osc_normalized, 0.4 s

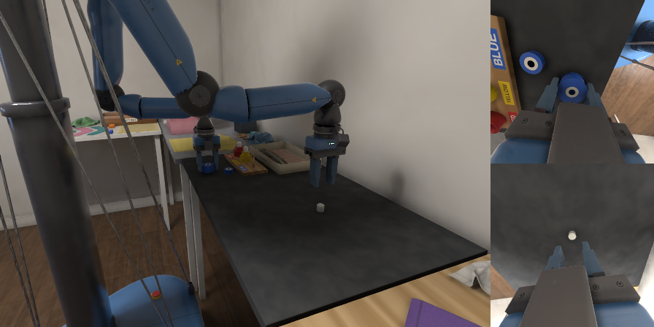R 563 -253 863, 0 0 -100, 100 0 0, 38. L 334 162 794, 0 0 -100, -100 0 0, 51. Base. Camera 135 -847 1151, 31 89 -32, 94 -33 -1

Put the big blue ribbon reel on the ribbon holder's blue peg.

[0.000, 0.000, 0.000, 0.000, 0.000, 0.000, 0.19, 0.063, -0.015, 0.243, 0.000, 0.000, 0.000, 0.04, 0.000, 0.000, 0.000]
